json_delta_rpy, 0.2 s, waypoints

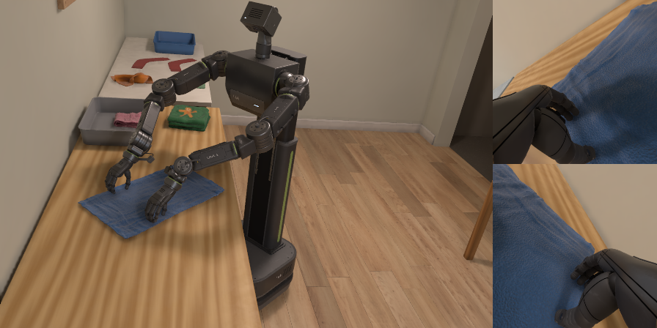R 696 -109 19, 5 0 -100, 100 -2 5, 46, tips 13 10 104, 18 69 105, 3 69 105, -10 69 102, -23 71 92. L 702 120 18, 6 0 -100, -100 3 -6, 47, tips 13 -10 105, 17 -69 105, 4 -69 105, -10 -70 103, -23 -71 92. Base. Camera 1579 1222 964, -69 -56 -46, -67 74 10

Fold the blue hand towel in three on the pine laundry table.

{"right": {"position": {"x": 0.8, "y": -0.4, "z": -2.6}, "thumb": {"thumb_x": 0.1, "thumb_y": -0.3, "thumb_z": 0.0}, "index": {"index_x": -0.2, "index_y": 0.6, "index_z": 0.0}, "middle": {"middle_x": -0.1, "middle_y": 0.5, "middle_z": -0.1}, "ring": {"ring_x": -0.1, "ring_y": 0.7, "ring_z": 0.0}}, "left": {"position": {"x": -0.5, "y": -0.1, "z": -2.1}, "thumb": {"thumb_x": 0.1, "thumb_y": 0.2, "thumb_z": 0.0}, "index": {"index_x": 0.0, "index_y": -0.2, "index_z": 0.0}, "middle": {"middle_x": 0.0, "middle_y": -0.1, "middle_z": 0.0}, "ring": {"ring_x": -0.1, "ring_y": -0.5, "ring_z": 0.0}}, "base": {"forward": 0.0, "left": -0.2, "turn_left": 0.0}}
